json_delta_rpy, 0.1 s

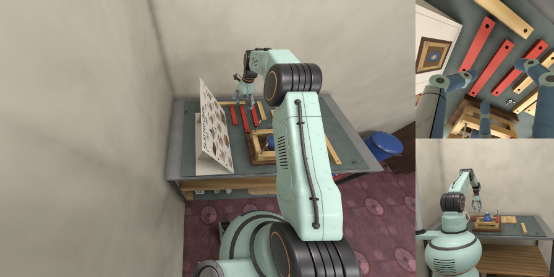R 665 -24 131, 0 0 -100, 2 -100 0, 76, tips 0 -21 146, 50 30 147, -50 30 147. Base. Camera 39 207 737, 54 -3 -84, -5 -100 0

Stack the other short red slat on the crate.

{"base": {"forward": 0.2, "left": 7.4, "turn_left": 0.0}}
